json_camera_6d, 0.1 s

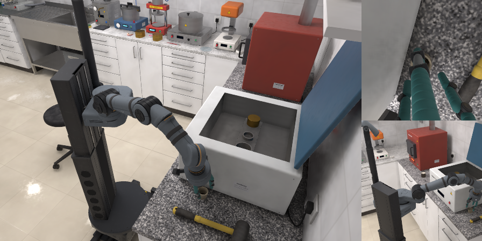R 94 295 1105, 17 59 79, 59 58 -56, 65. Base. Camera 978, 2 -79 -61
{"arm": {"position": [0.094, 0.295, 1.105], "rotation": [0.789, -0.560, 0.254, 0.591, 0.579, -0.562], "gripper": 0.065}, "base": [0.000, 0.000, 0.000]}

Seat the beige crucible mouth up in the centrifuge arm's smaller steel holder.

{"arm": {"position": [0.096, 0.306, 1.119], "rotation": [0.789, -0.559, 0.254, 0.591, 0.579, -0.562], "gripper": 0.065}, "base": [0.000, 0.000, 0.000]}
